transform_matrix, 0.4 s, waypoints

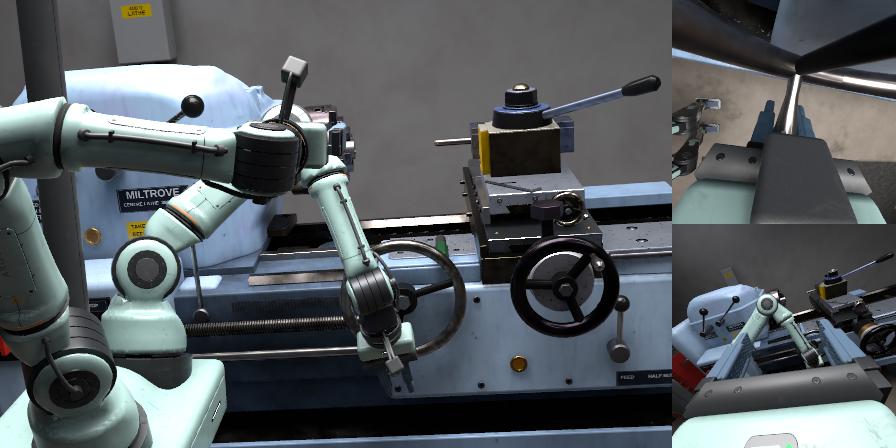R 290 -67 1309, 3 100 -7, 99 -4 -10, 94. L 373 280 785, 14 35 -93, 99 0 15, 28. Camera 452 -1194 1510, -11 96 -27, 99 8 -9
right matrix: 0.098 0.995 0.031 0.290 0.065 -0.038 0.997 -0.067 0.993 -0.096 -0.069 1.309; gripper: 0.094
left matrix: -0.057 0.988 0.141 0.373 0.938 0.004 0.346 0.280 0.341 0.152 -0.928 0.785; gripper: 0.028

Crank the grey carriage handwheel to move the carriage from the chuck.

right matrix: 0.097 0.995 0.032 0.289 0.065 -0.038 0.997 -0.067 0.993 -0.094 -0.068 1.309
left matrix: -0.016 0.999 0.032 0.298 0.940 0.004 0.342 0.276 0.341 0.035 -0.939 0.867; gripper: 0.024
